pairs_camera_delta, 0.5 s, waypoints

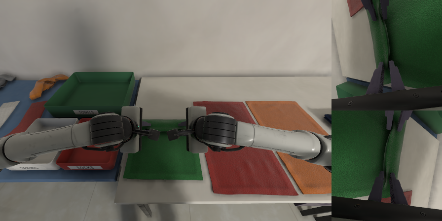R 64 72 529, -18 12 98, 0 -99 12, 16. L -74 71 529, 18 12 98, 0 99 -12, 16. Base. Head 0 46. Camera 1286, 0 -70 -72

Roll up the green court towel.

R: position x=+3 y=-27 z=-15 rotation rx=-12.9 ry=-3.5 rz=+1.1 grip=+6 | L: position x=-2 y=-27 z=-15 rotation rx=-13.1 ry=+3.3 rz=-1.0 grip=+7 | head pan=+0.0 tilt=-0.1
